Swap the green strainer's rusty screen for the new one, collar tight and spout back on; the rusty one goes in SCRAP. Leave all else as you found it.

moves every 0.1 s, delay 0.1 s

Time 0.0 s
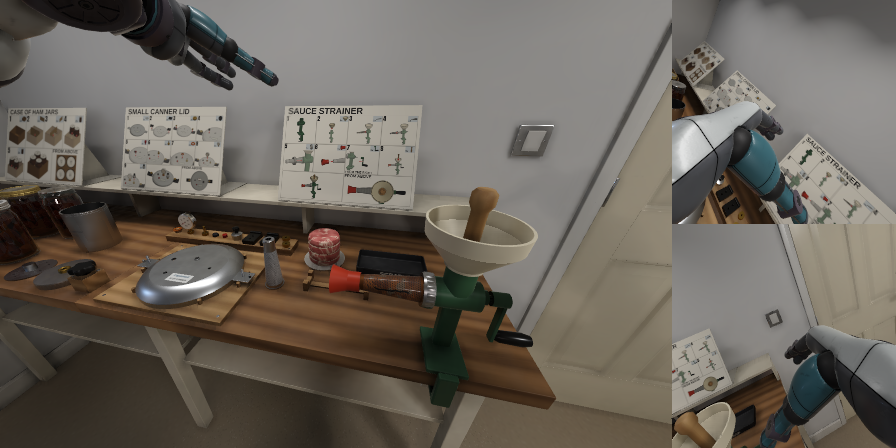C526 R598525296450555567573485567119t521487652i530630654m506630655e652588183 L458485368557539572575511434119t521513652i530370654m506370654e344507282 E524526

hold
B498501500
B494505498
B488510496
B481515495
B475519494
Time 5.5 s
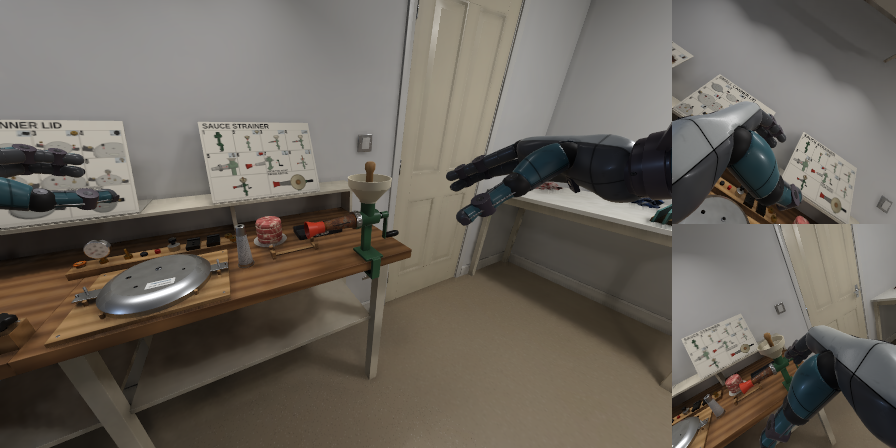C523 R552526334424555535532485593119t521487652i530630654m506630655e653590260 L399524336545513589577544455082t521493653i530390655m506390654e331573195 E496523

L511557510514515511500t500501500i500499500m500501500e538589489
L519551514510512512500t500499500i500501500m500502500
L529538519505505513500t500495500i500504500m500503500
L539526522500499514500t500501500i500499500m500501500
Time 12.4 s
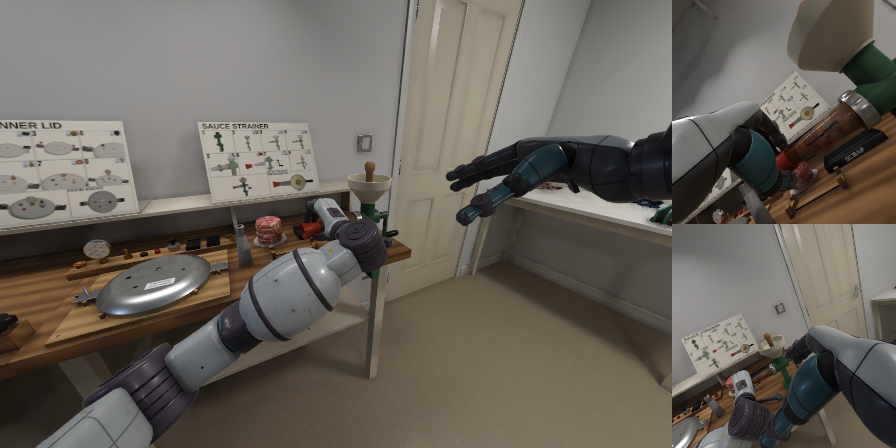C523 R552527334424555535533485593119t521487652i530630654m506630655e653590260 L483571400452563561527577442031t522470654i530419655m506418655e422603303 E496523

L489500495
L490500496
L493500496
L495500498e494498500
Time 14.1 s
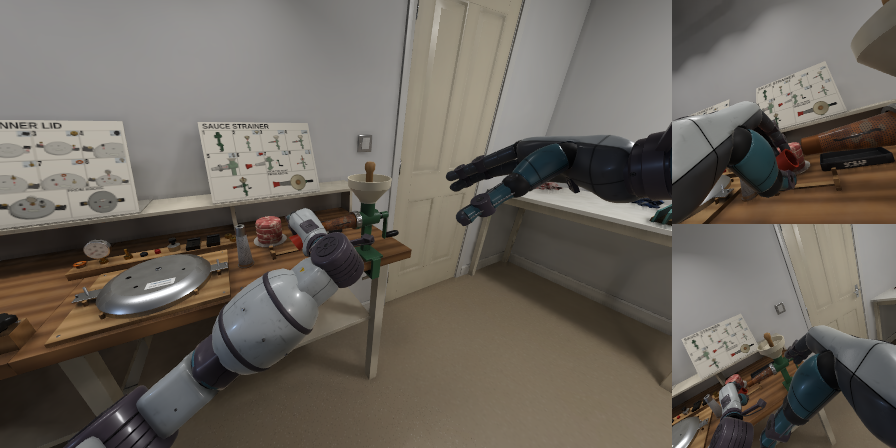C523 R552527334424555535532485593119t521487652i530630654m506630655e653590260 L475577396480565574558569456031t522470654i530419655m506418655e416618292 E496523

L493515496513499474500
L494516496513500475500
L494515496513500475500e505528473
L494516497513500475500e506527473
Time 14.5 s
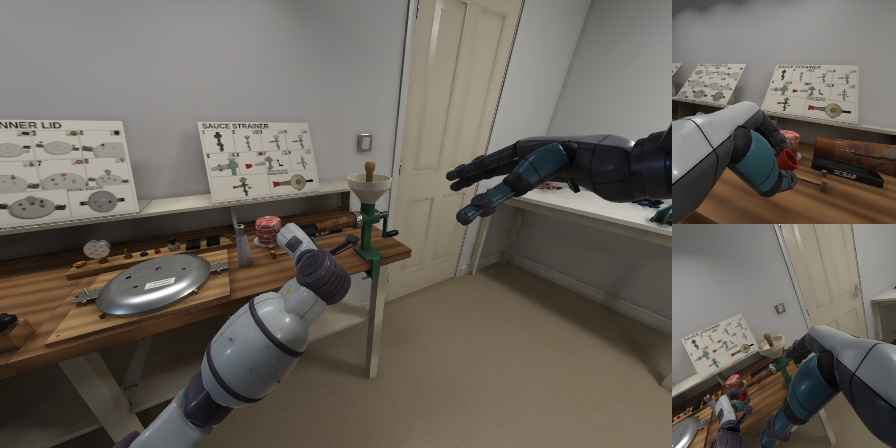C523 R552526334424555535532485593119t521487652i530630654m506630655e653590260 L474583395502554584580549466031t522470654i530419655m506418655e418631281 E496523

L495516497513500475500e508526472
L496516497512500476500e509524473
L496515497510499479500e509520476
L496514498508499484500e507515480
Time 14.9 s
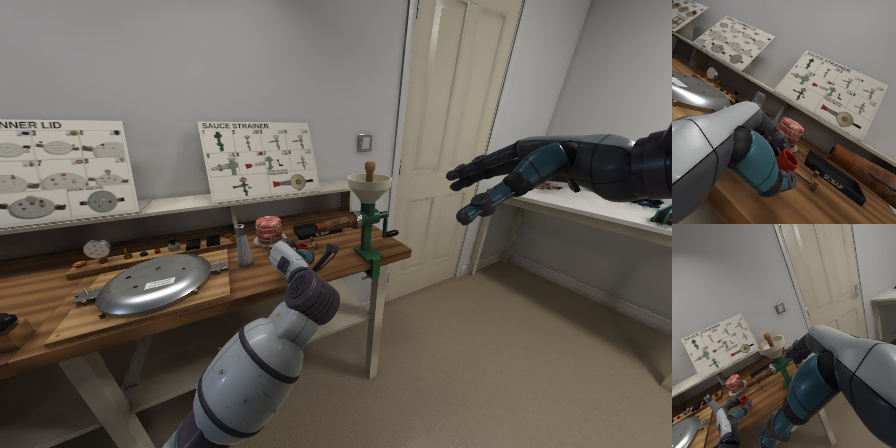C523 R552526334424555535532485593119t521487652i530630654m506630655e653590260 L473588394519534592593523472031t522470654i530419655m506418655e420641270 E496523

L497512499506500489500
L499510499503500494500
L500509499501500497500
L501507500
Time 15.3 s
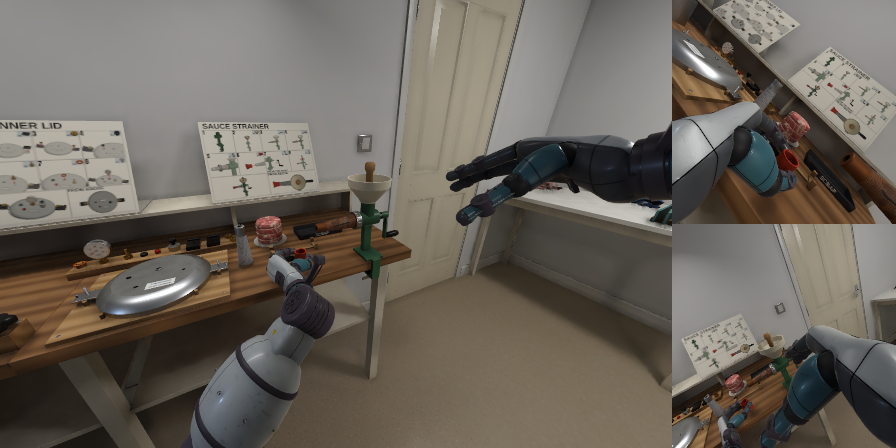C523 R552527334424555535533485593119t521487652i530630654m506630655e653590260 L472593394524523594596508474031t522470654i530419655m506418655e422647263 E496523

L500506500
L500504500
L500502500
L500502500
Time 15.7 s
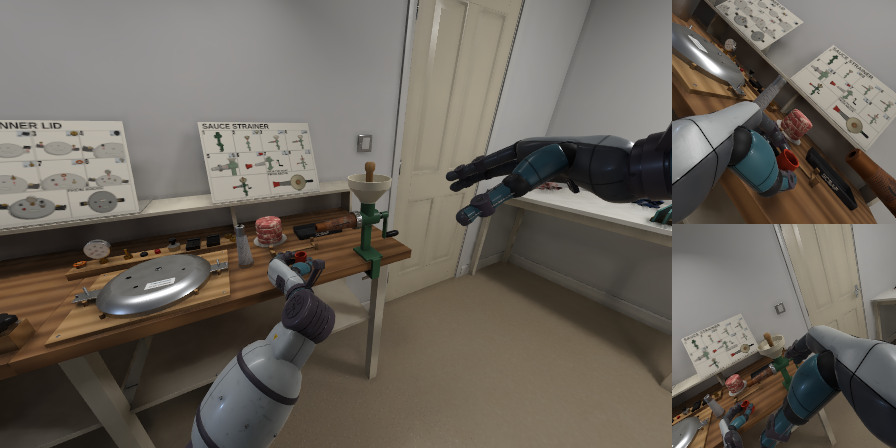C523 R552527334424555535533485593119t521487652i530630654m506630655e653590260 L472595394524522595596507474031t522470654i530419655m506418655e423648261 E496523

hold
Lt500488497i500506498m500504498
hold
Lt500491498i500504499m500503499
Lt500497500i500502500m500501500
Lt500501500i500500501m500500501
Li500499500m500499500
Lt500501500
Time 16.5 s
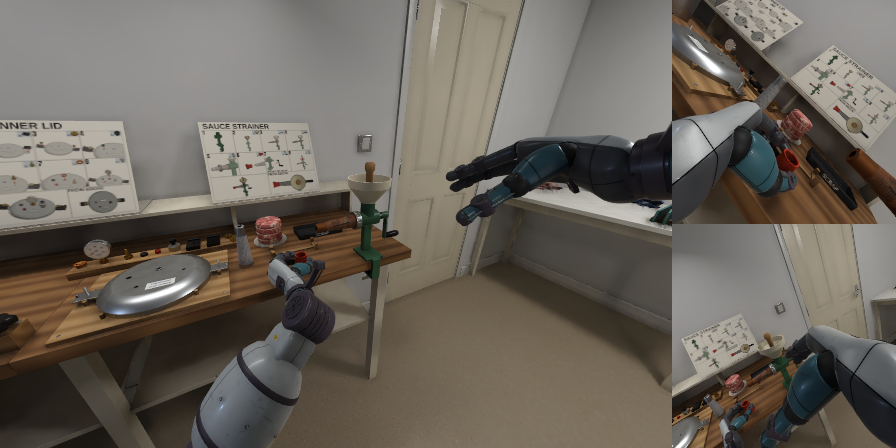C523 R552527334424555535533485593119t521487652i530630654m506630655e653590260 L472596394524522595596508474034t522471654i530418655m506417655e423648261 E496523

Li500499500m500499500
Lt500503500i500497500m500497500
Lt500506500i500493500m500492500
Lt500508500i500490500m500490500
Lt500509500i500488500m500489500
Lt500509500i499488500m500490500
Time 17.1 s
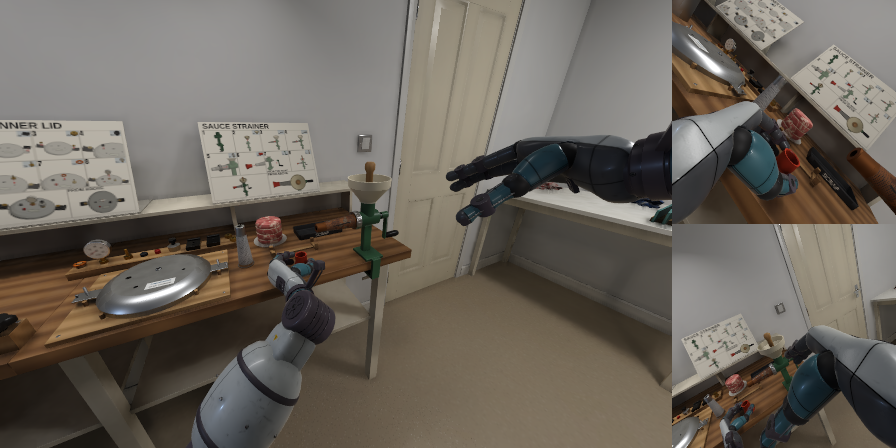C523 R552527334424555535533485593119t521487652i530630654m506630655e653590260 L472596394524522595596507474049t522478654i530409655m506407655e423648261 E496523

Lt500510500i499489500m500490500
Lt500509500i500490500m500491500
Lt500505500i500494500
hold
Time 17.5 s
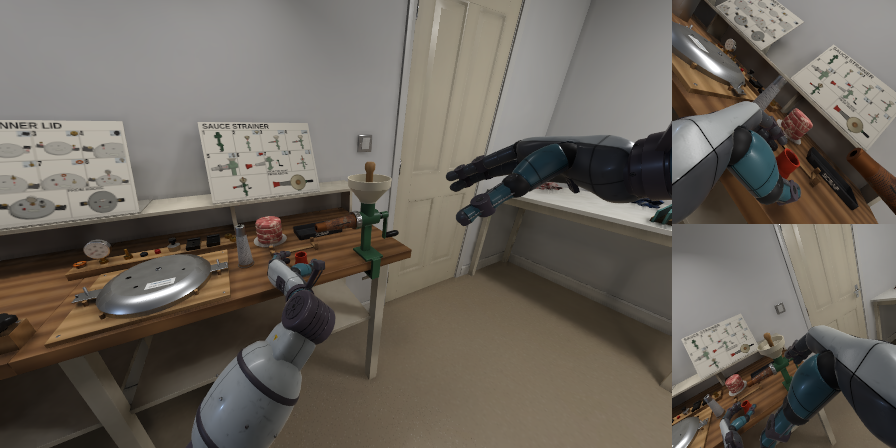C523 R552527334424555535533485593119t521487652i530630654m506630655e653590260 L472596394524522595596507474073t522489654i530396655m506396655e423648261 E496523

hold
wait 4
L500500499
L499498497
L498496493
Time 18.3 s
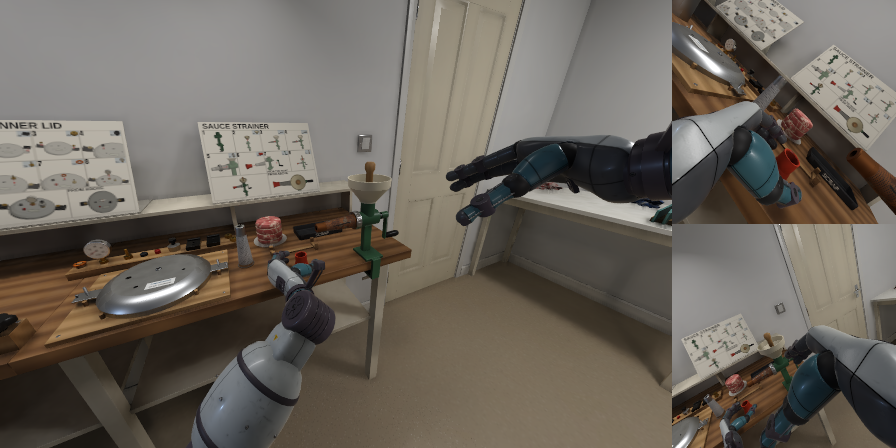C523 R552527334424555535533485593119t521487652i530630654m506630655e653590260 L472596393524522595596507474076t522490654i530394655m506394655e423648261 E496523

L497492488e494501497
L496489483500500502500e491500497
L498484483502502505500e486498497
L501481485503504509500e481495499
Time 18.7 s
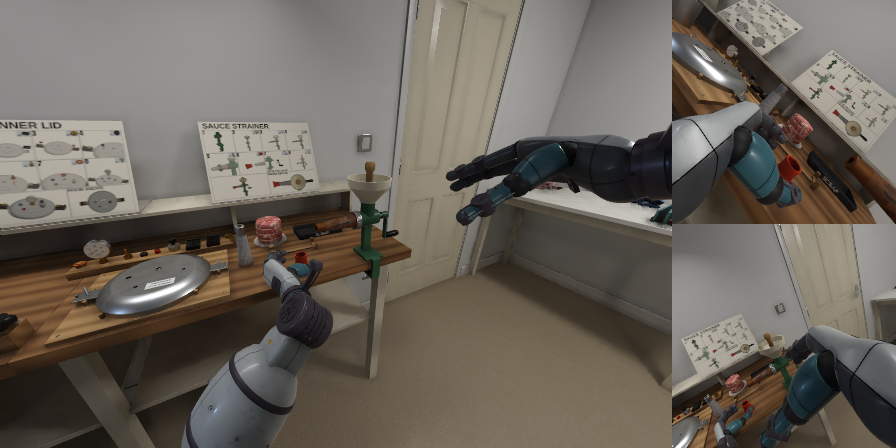C523 R552526334424555535532485593119t521487652i530630654m506630655e653590260 L470591387524522595596511473076t522490654i530394655m506394655e419648260 E496523

L506478492504507514500e474489504
L510476499506509519500e469483509
L516474506508511523500e466478513
L521471509509513525500e466474517
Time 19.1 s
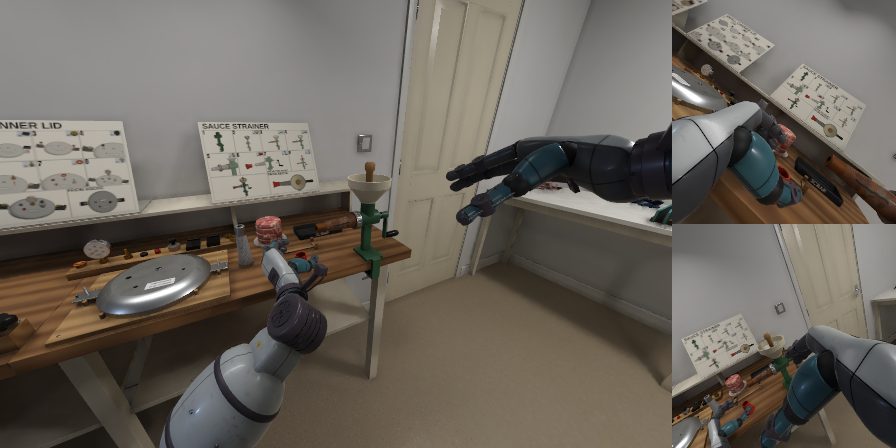C523 R552526334424555535533485593119t521487652i530630654m506630655e653590260 L474583385528522593588532466076t522490654i530394655m506394655e411644262 E496523

L526468511510515525500e468470520
L530468513511516524500e471467522
L535472515512516523500e477466523
L540479516512517522500e483468523
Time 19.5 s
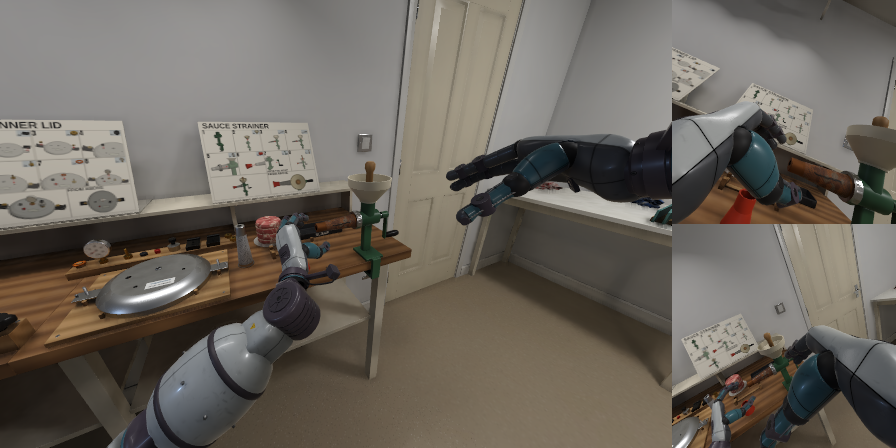C523 R552526334424555535533485593119t521487652i530630654m506630655e653590260 L485570390539520590563565458076t522490654i530394655m506394655e399632270 E496523

L544488518512518521500e490472522
L545495520512518520500e496476521
L541501521510515517500e504481519
L534505521508512513500e509487517
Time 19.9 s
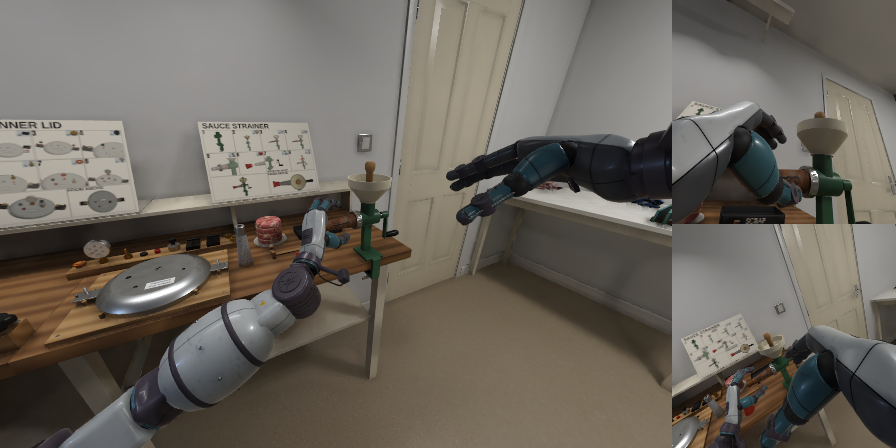C523 R552526334425555535533485593119t521487652i530630654m506630655e653590260 L504565397552519583531586460076t522490654i530394655m506394655e395620279 E496523

L524507521505509508500
L515508522503506504500
L508508522
L505508522
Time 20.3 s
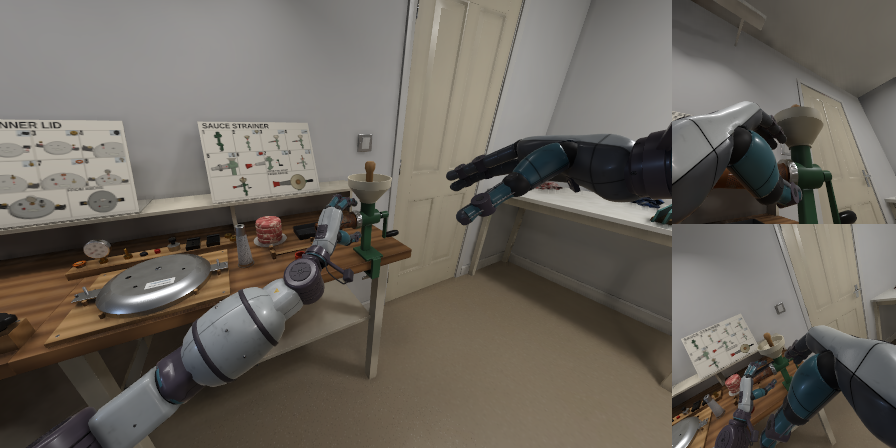C523 R552526334425555535533485593119t521487652i530630654m506630655e653590260 L513568406559520578518591464076t522490654i530394655m506394655e400617285 E496523

L503507520e514501506
L503506517e511500505
L502504512e509501503
L502503507e507502502
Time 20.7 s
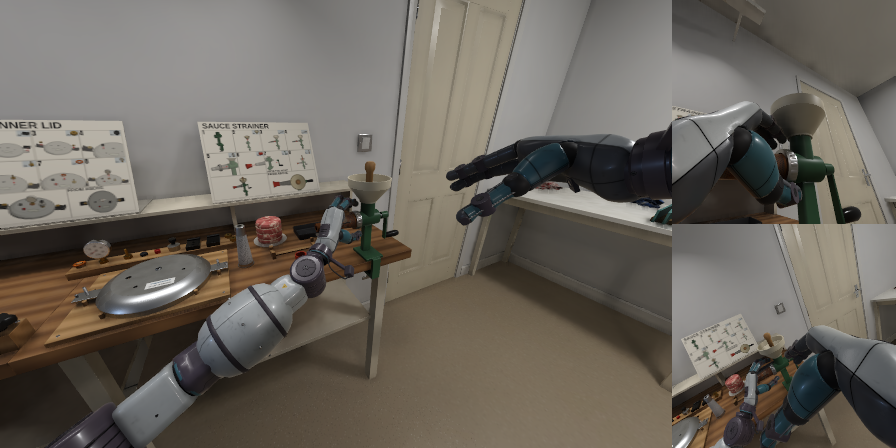C523 R552526334425555535533485593119t521487652i530630654m506630655e653590260 L514570414559520578518591463076t522490654i530394655m506394655e406618287 E496523

L500501503e503501501
L500501501e501500500
hold
L500500500
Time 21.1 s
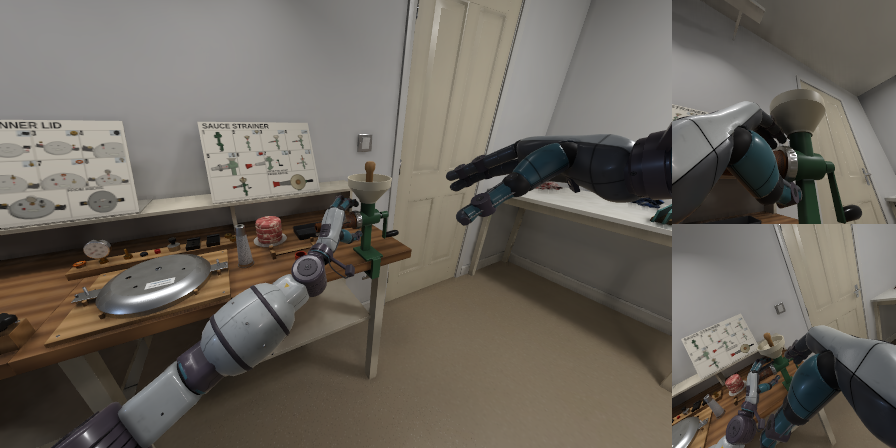C523 R552527334424555535533485593119t521487652i530630654m506630655e653590260 L514571415559520578518591463076t522490654i530394655m506394655e408619288 E496523

Lt500499500i500501500m500502500
Lt500495500i500504500m500506500
L500500500499500500500t500492500i500508500m500509500
Lt500490500i500510500m500511500
L500500500498500499500t500490500i500511500m500511500
L500500500t500502500i500511500m500511500
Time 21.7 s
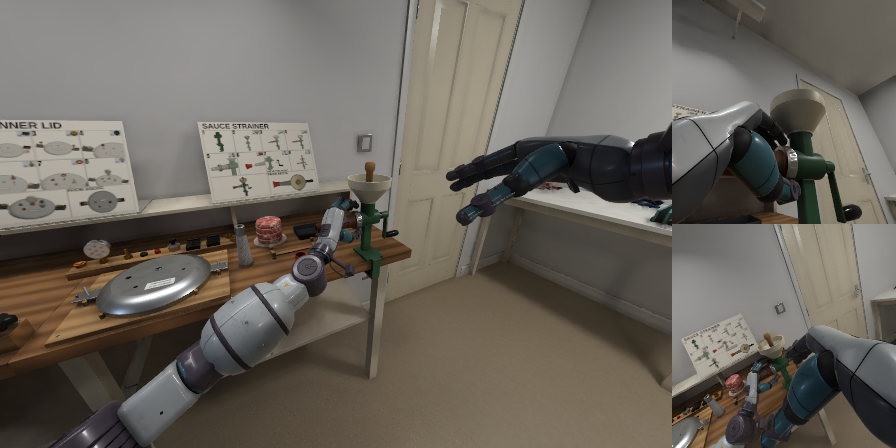C523 R552527334424555535533485593119t521487652i530630654m506630655e653590260 L514571415559520578518591463061t522483654i530401655m506402655e408618288 E496523

L500499500498500499500i500511499m500501499
L500499500496500499500t501490498i500505499m500503498
L500500501492500497500t501476496i500511497m500506497
L499500501487500494500t502468494i500517496m500510497
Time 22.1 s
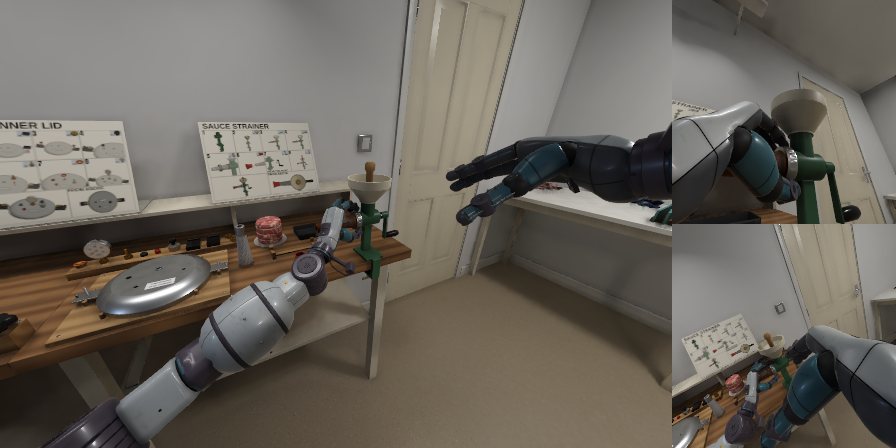C523 R552527334424555535533485593119t521487652i530630654m506630655e653590260 L514571415559522577519589459054t522483654i530409655m506408655e407616289 E496523

L499499501481500491500m500510497e484470513
L499498502475500489500t504468493i499521495m501513497
L498498503470501488500t506468493
L498499503468501487500t507468493e486457517
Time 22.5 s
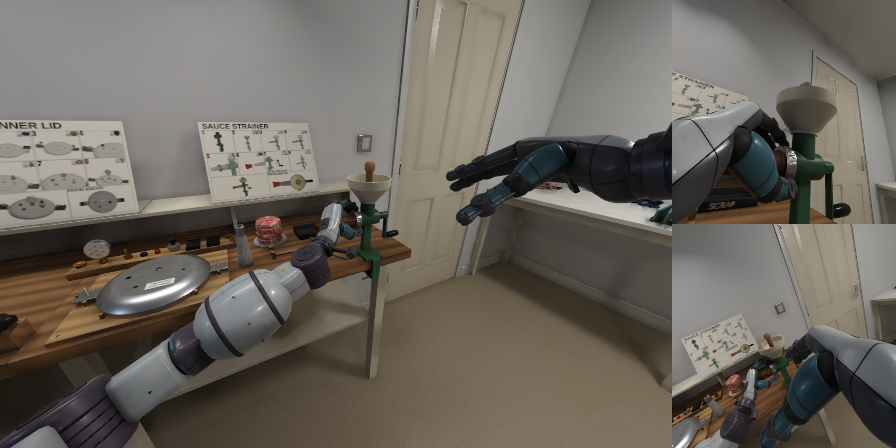C523 R552527334424555535533485593119t521487652i530630654m506630655e653590260 L514571415564534569532570436051t518480653i531410654m506409654e400603295 E496523

L498500503468500487500
L498500503468500488500e494463515
L499500503468501488500
L499501503469501487500e500470512
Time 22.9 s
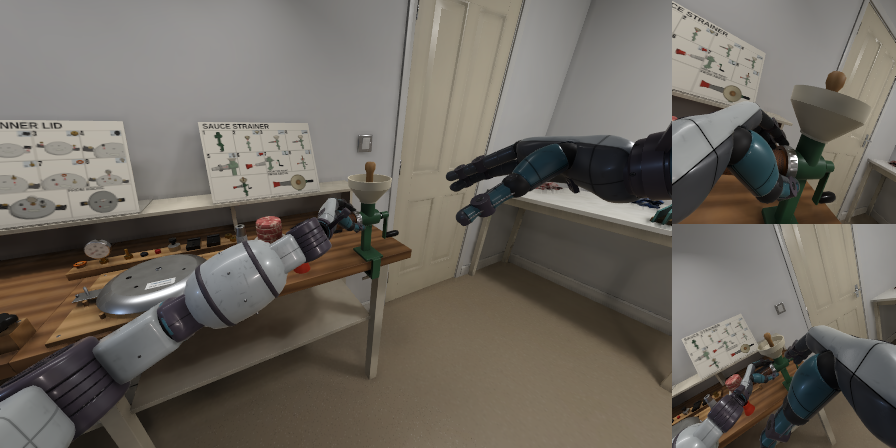C523 R552526334424555535533485593119t521487652i530630654m506630655e653590260 L514570416571546553541535415050t522480653i531409654m506409655e398592300 E496523

L499501503469500487500
L499502503469500487500
L499502503469500487500
L499503503469501487500e513485511
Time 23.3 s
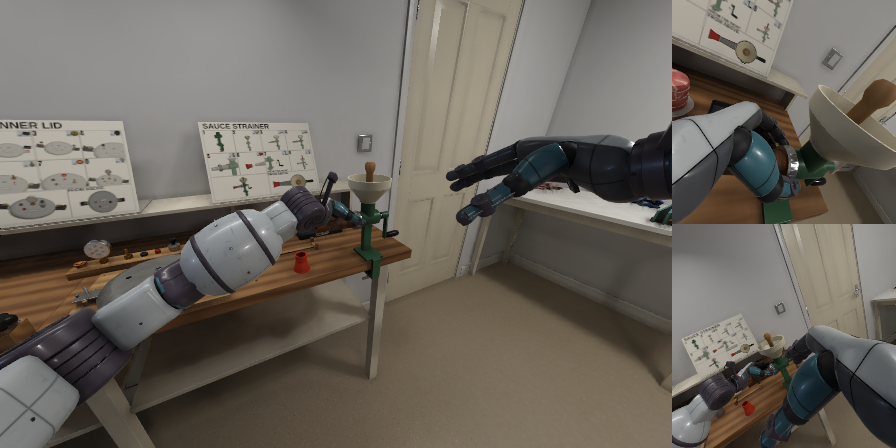C523 R552527334424555535533485593119t521487652i530630654m506630655e653590260 L513570417581549532542487410050t524480653i531409654m506409655e400583304 E496523

L500503503469501487500t500469494
L500503503469500487500
L500504503469500487500
L500504502469500487500
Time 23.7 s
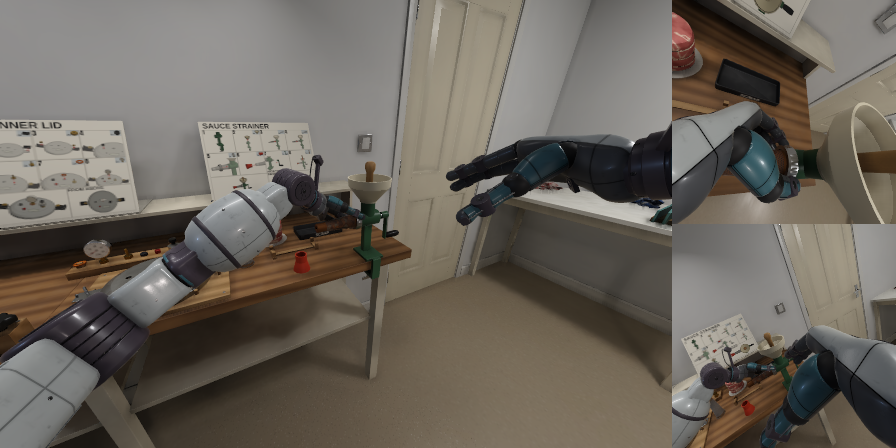C523 R552526334425555535533485593119t521487652i530630654m506630655e653590260 L513570417591540511534443426051t524480653i531409654m506409655e406578308 E496523

L500504502470500487500
L500504501470500487500e523492510
L500505501471501488500
L501504501473501489500
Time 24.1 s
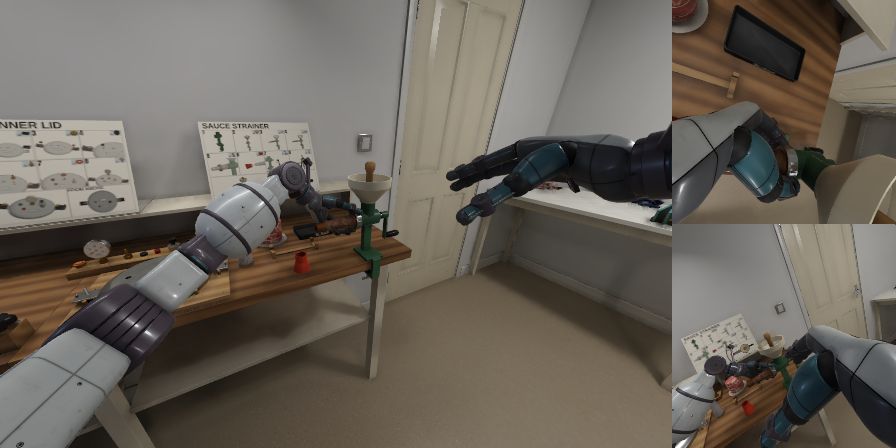C523 R552526334425555535533485593119t521487652i530630654m506630655e653590260 L513571417597522497519411458051t523480654i531409654m506410655e415576311 E496523

L501504500477500490500
L501503500484500493500
L501502500490500496500
L501501500495500499500
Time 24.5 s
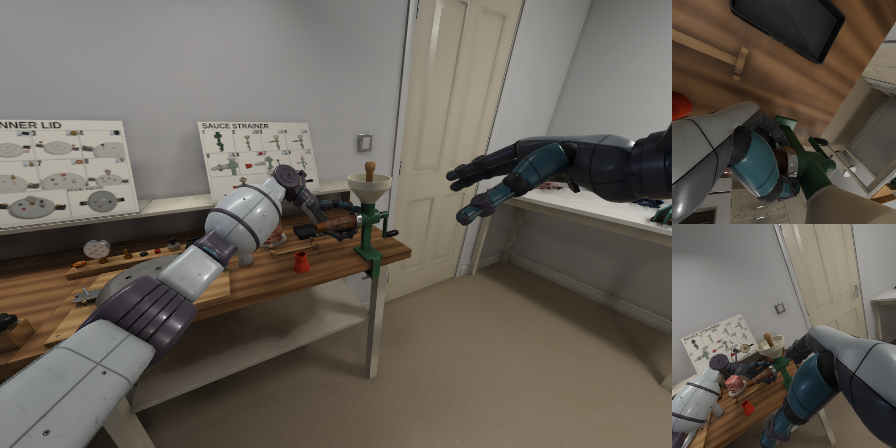C523 R552526334425555535533485593119t521487652i530630654m506630655e653590260 L513572417600504492503401490051t522481654i531410654m506410655e424574314 E496523

L501500500498500500500
hold
hold
L501501499501500501500t501483497i499510498m500506498
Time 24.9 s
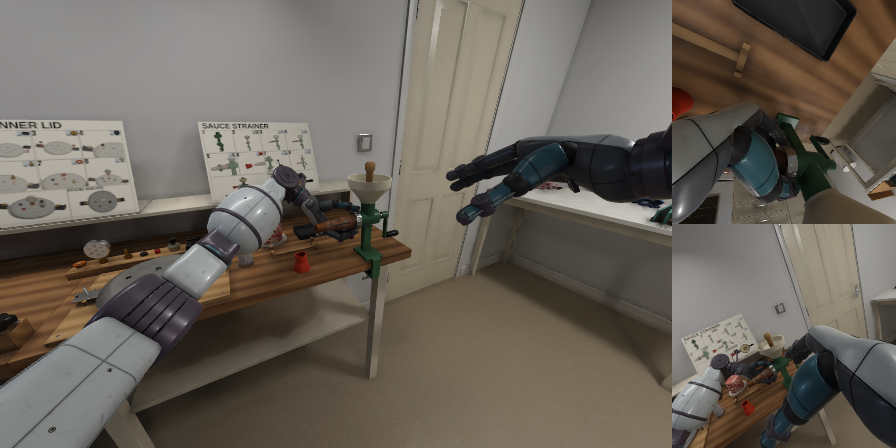C523 R552526334424555535533485593119t521487652i530630654m506630655e653590260 L513572417600503492502400494051t522481654i531410654m506410655e425574314 E496523

Lt501500500i500501500m500501500
L501501500502500501500t500501500i500499500m500499500
L501500500503500502500
L501499500506500503500t499500500i500499500m500498500
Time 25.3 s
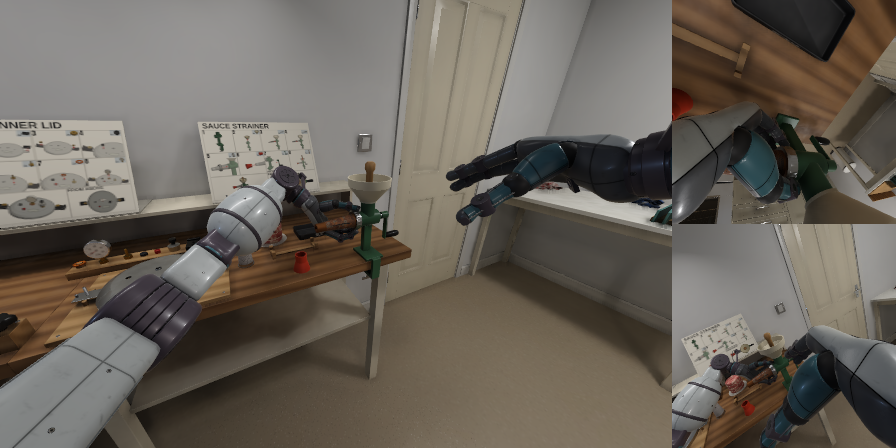C523 R552526334424555535533485593119t521487652i530630654m506630655e653590260 L513572417600504492503400492055t523484654i531408654m506409655e424574314 E496523

L501499500510500505500i500499500
L500498500516500508500t499504500i500495500m500494500
L500497499523500511500t499506500i499490500m500490500
L500496499530500514500t499507499i499489500m500489499e472503491
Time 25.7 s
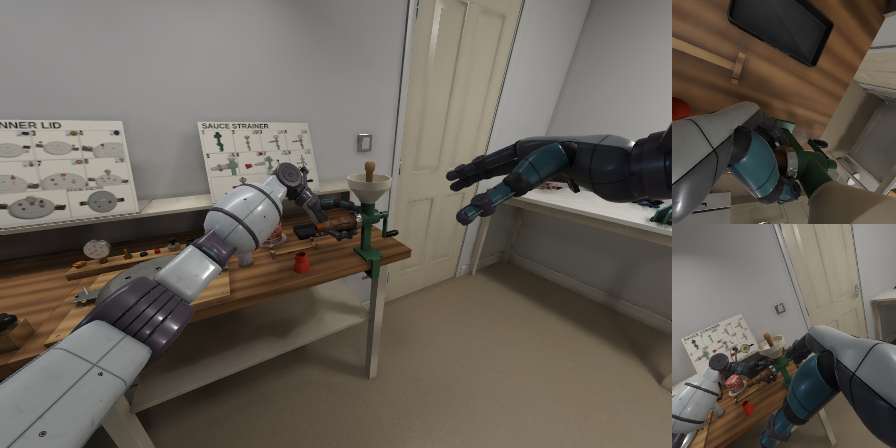C523 R552526334424555535532485593119t521487652i530630654m506630655e653590260 L513572417598517494514406470063t522487654i531403654m506403655e419576313 E496523

L500496498535500515500t499503499i499493500e468504489
L501495497537500516500t500499500m500497500e468505488
L502496496537499517500
L502496496537499516500
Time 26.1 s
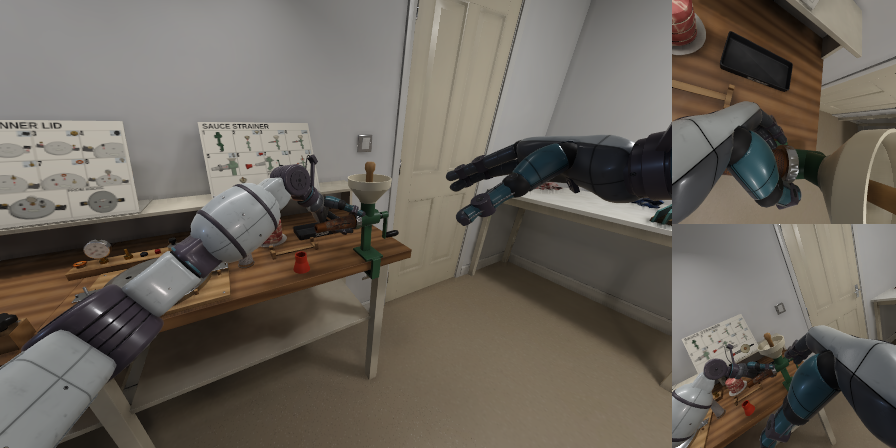C523 R552526334424555535532485593119t521487652i530630654m506630655e653590260 L513571417593537506531432433073t521489653i530396654m506396654e410576310 E496523

L502497496537500516500
L502499495537500516500e481512488
L503498495537500516500e484515488
L503499495538500516500e489520488
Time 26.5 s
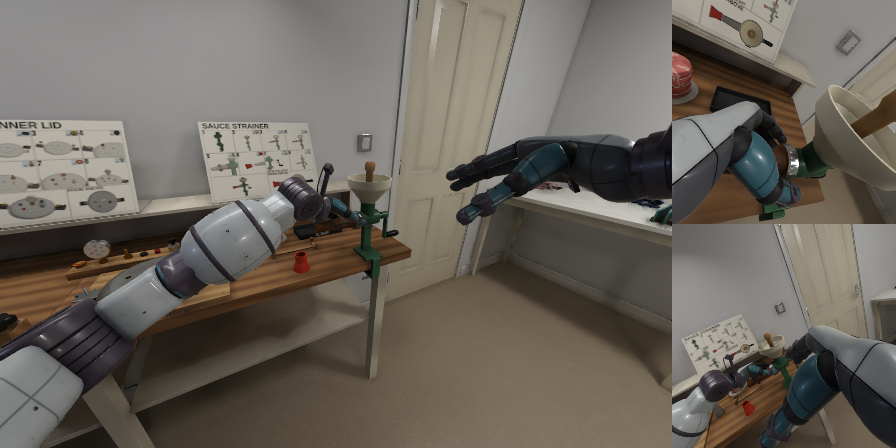C523 R552526334424555535532485593119t521487652i530630654m506630655e653590260 L513571416581550529542484411072t521488653i530396654m506396655e400580305 E496523

L502501496537500516500e494527487
L502502496537500516500e498533486
L502502496537500515500e502539485
L502503497536500514500e506542484
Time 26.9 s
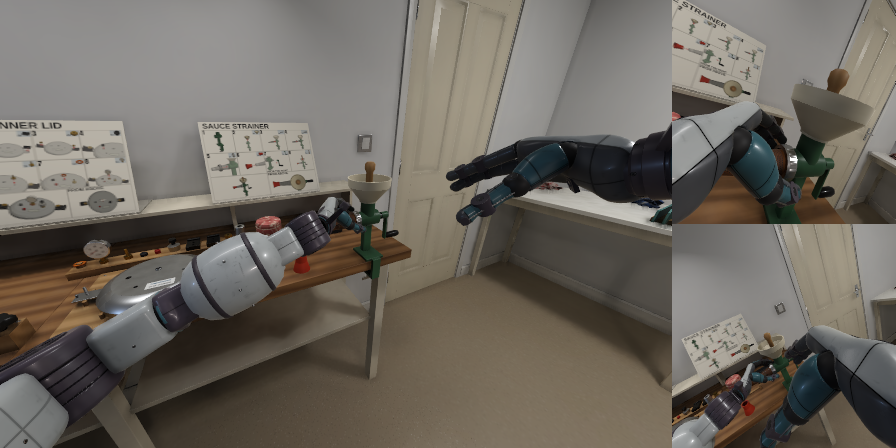C523 R552526334424555535532485593119t521487652i530630654m506630655e653590260 L514570415569547555538541417072t522488653i530396654m506396655e397589300 E496523

L502503498534500513500
L501503499532499513500e516545482
L501503499529499512500
L500503500523500509500
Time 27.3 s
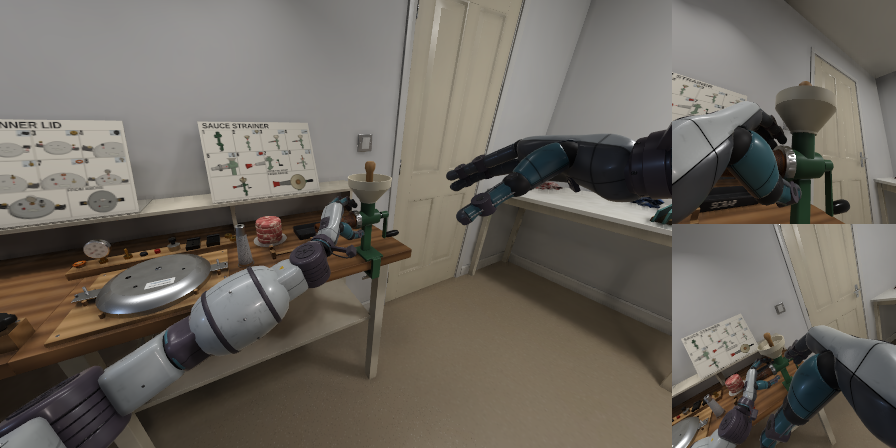C523 R552526334424555535533485593119t521487652i530630654m506630655e653590260 L514570414560528575523584450072t522488653i530396654m506396655e401609292 E496523

L500504500516500506500
L498503501509500502500
L499501501504500500500
hold
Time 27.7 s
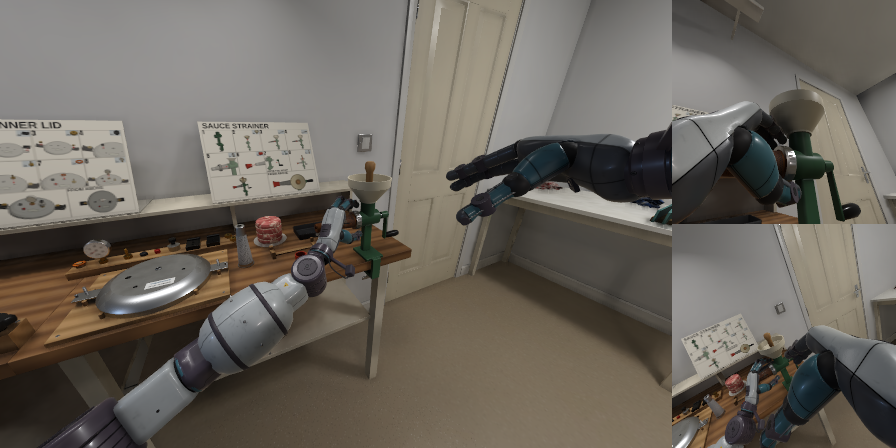C523 R552526334424555535533485593119t521487652i530630654m506630655e653590260 L514571414559520578517591463072t522488653i530396654m506396655e407618288 E496523

hold
L498501502499500499500t500499500i500501500m500501500
L498501503t500496500i500504500m500504500
L498500502499500500500t500492500i500508500m500508500
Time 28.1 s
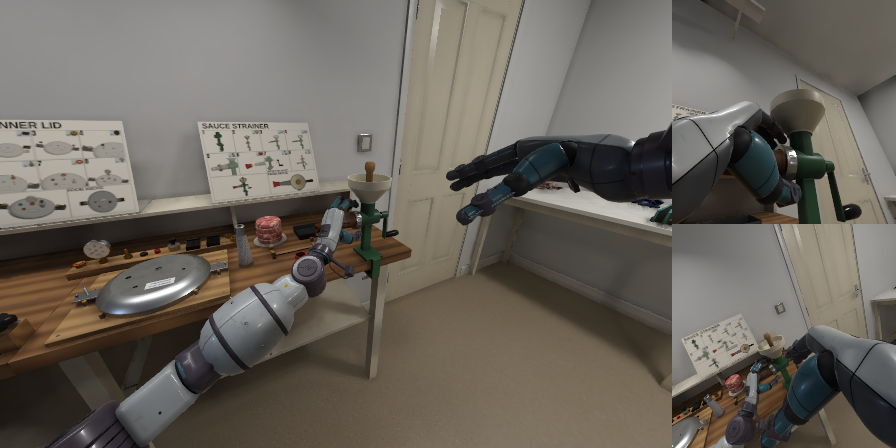C523 R552526334424555535533485593119t521487652i530630654m506630655e653590260 L514571415559520578518591463070t522487653i530397654m506397655e407618288 E496523

L500500501498500500500t500490500i500510500m500510500
Lt500489500i500511500m500511500
L500500500498500499500t500502500i500511500m500511500
L499499500496500497500t500499500i500501500m500500499
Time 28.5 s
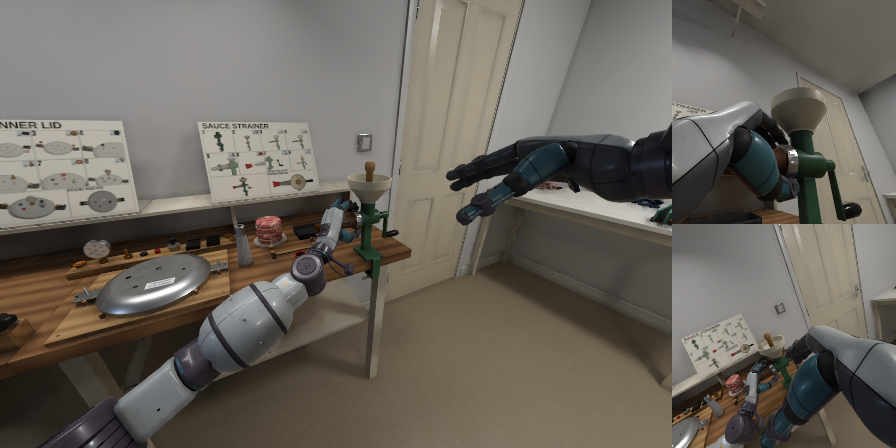C523 R552526334424555535533485593119t521487652i530630654m506630655e653590260 L514572415559522578518590461054t521481654i530406655m506408655e406617289 E496523

L500499500493500496500t501490499i500505499m500500499e491486506
L500500501487500494500t502480497i500507498m500501498
L499498501481500492500t502480497i499510498m500504499
L499497502475500489500t502479497i499513498m500507499e483461516
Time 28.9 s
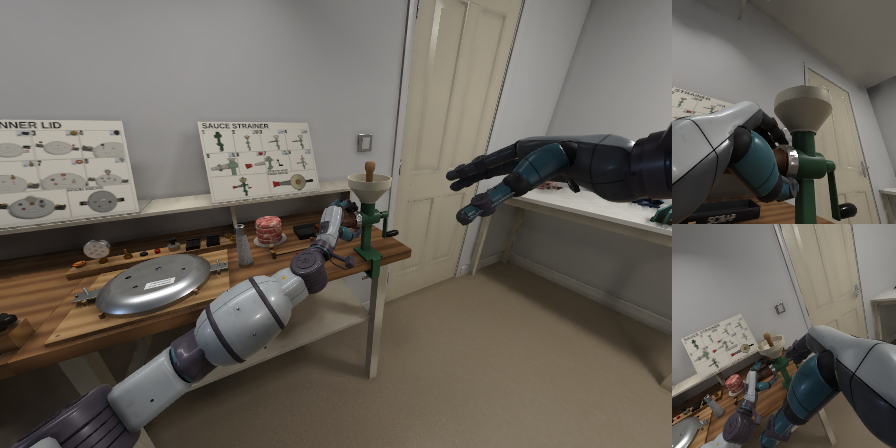C523 R552526334424555535533485593119t521487652i530630654m506630655e653590260 L514571415561527574525583449052t521480653i530407654m506408654e403612291 E496523

L499497503471500488500
L498498503469500487500
L498499503469500487500t503480497e492461515
L499499503469501487500
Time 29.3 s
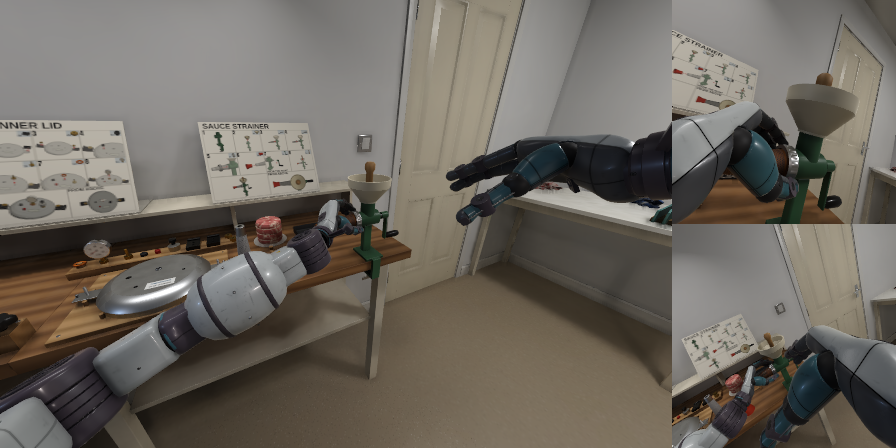C523 R552526334424555535533485593119t521487652i530630654m506630655e653590260 L513571416568542560538551422052t521480653i530407655m506409654e398598297 E496523

L498500504469501487500
L498500504469500487500e501471512
L498500504469500488500
L498501504469501488500
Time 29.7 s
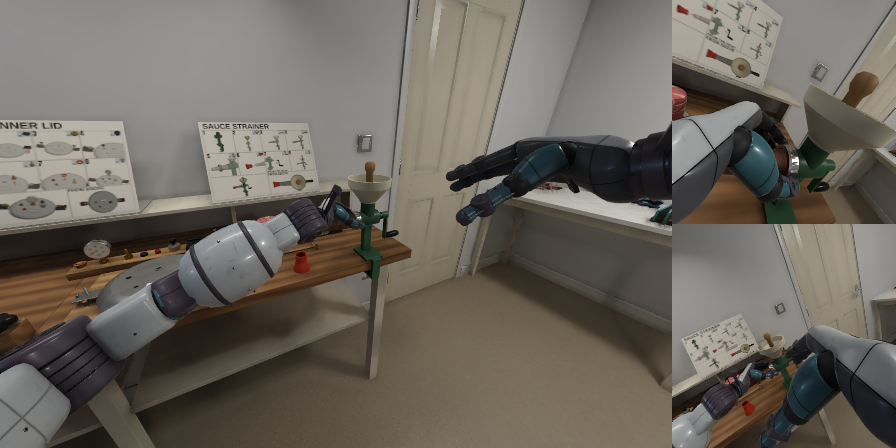C523 R552527334424555535533485593119t521487652i530630654m506630655e653590260 L513571416579549537543500410052t522480654i530407655m506409654e397583303 E496523

L498502504469501487500
L498502505469500487500e513486510
L498503505469500487500e515487510
L498503504469500487500
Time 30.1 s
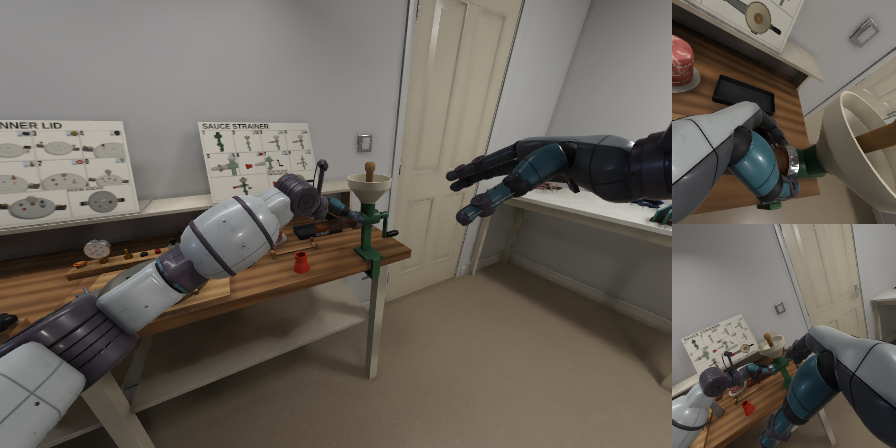C523 R552527334425555535533485593119t521487652i530630654m506630655e653590260 L513571417587545518538459417052t522480654i530408655m506410654e401579306 E496523

L498504504469500487500
L498504504470500487500
L498505504470500487500
L498505504470500487500
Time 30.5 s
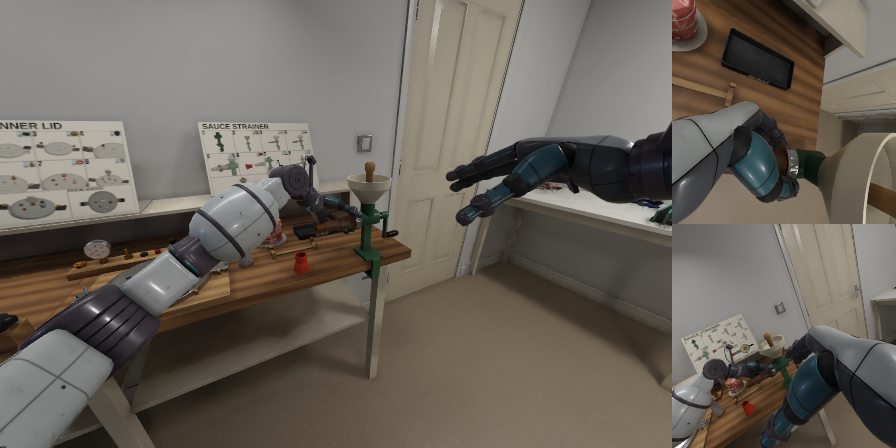C523 R552527334425555535533485593119t521487652i530630654m506630655e653590260 L513571417596528500524418448052t522481654i530408655m506409654e411576311 E496523

L498505504470500487500
L499506503473500488500
L499505503477500490500e519494506
L498505503483500493500
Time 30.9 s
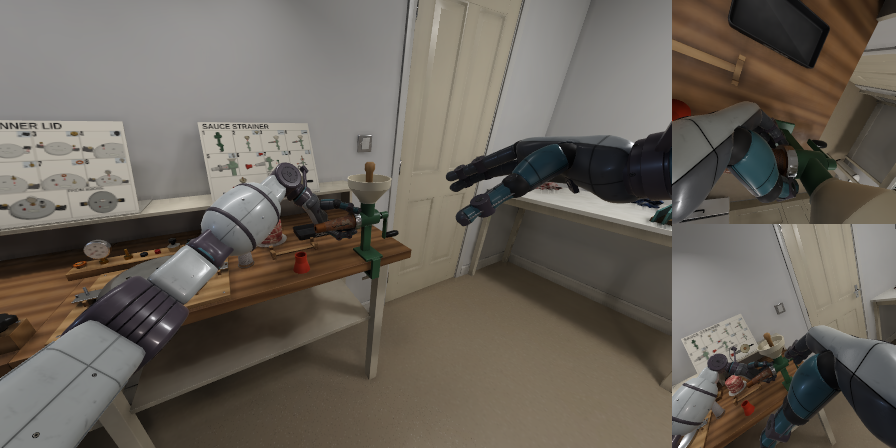C523 R552527334425555535533485593119t521487652i530630654m506630655e653590260 L513572417599510493509402480052t521480653i530408655m505409655e419575313 E496523

L499504502489500496500
L499503502495500498500
hold
hold
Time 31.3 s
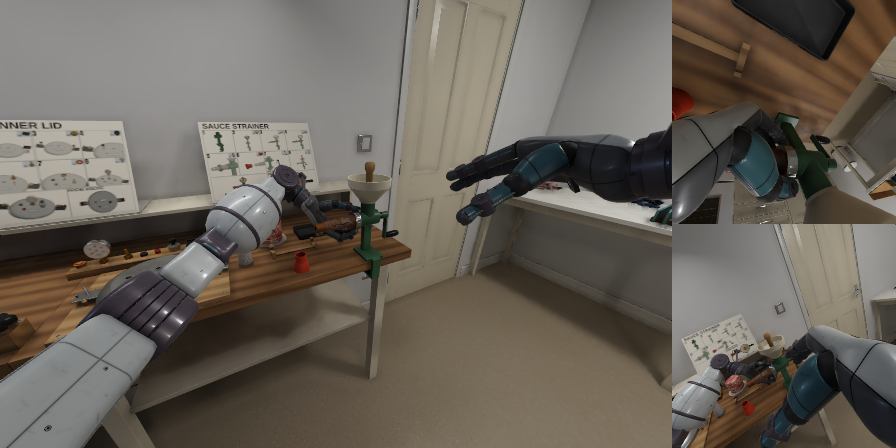C523 R552526334424555535533485593119t521487652i530630654m506630655e653590260 L513571417600503491502400493052t520480653i530408655m505409655e423573315 E496523

Lt502485498i500510499m500504499
L499503502501499501500t501495500i500503500m500501500
Lt500501500i500499500m500499500
L499502501502499502500
L499501501505500503500i500499500m500499500
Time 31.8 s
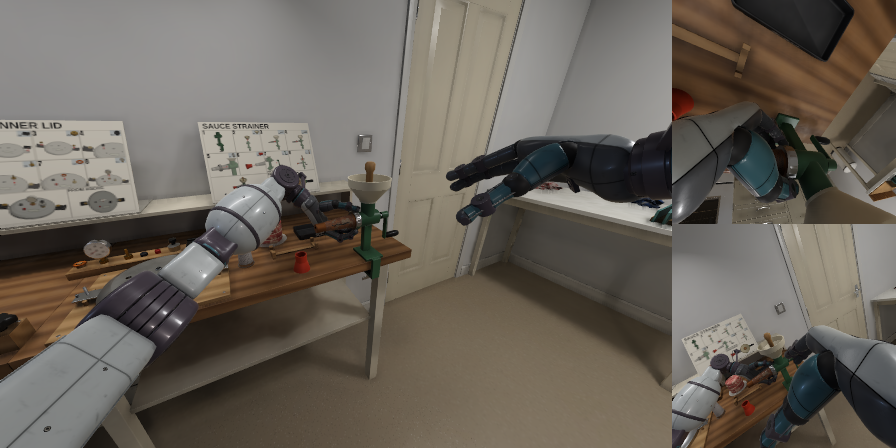C523 R552526334424555535533485593119t521487652i530630654m506630655e653590260 L512572417600504492503400492055t520483654i530407655m505408655e423573314 E496523

L500500501510500505500t500499500i500499500m500499500
L500499500517500508500t500502500i500497500m500497500
L501498499523500511500t500505500i500493500m500491500
L501497498530500513500t500507500i500491500m500489500
